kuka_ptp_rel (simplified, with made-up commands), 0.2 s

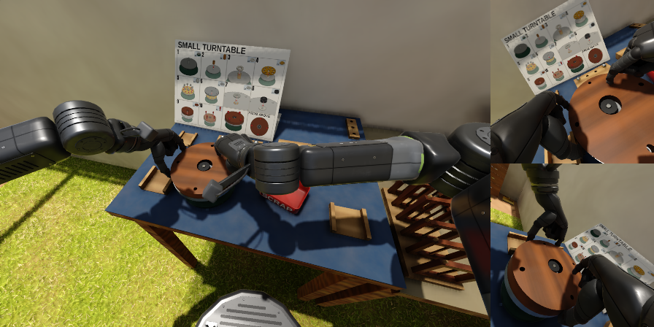R joints 98 21 -91 121 35 -67 74, 458 95 100, 27 20 -94, 74 58 34, 52, tips 11 -1 124, 15 89 125, 7 44 74, -10 40 66, -22 39 59. L joints 103 73 -91 125 72 -58 54, 469 239 87, -3 -21 -98, -99 13 0, 47, tips 11 -4 124, 14 -90 125, 6 -43 74, -10 -40 66, -22 -39 60. Torso joints 186. Base. Head 6 40. Camera 155 11 465, 65 7 -76, 10 -100 -1

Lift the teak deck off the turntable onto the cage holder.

R: PTP_REL {A1 -0.04, A2 -0.79, A3 0.08, A4 -0.66, A5 0.00, A6 -0.14, A7 0.01}
R: GRIP(39.3)
R: SET_thumb({thumb_x -0.2, thumb_y 1.3, thumb_z -0.4})
L: PTP_REL {A1 0.00, A2 -0.55, A3 0.14, A4 1.06, A5 -1.42, A6 -1.01, A7 2.69}
L: GRIP(31.4)
L: SET_thumb({thumb_x -0.1, thumb_y -3.9, thumb_z -0.1})
L: SET_index({index_x 0.6, index_y 4.6, index_z -0.1})
L: SET_middle({middle_x 0.0, middle_y 0.0, middle_z -2.0})
L: SET_ring({ring_x 0.1, ring_y 0.8, ring_z -2.6})
L: SET_little({little_x 1.0, little_y 0.1, little_z -2.5})
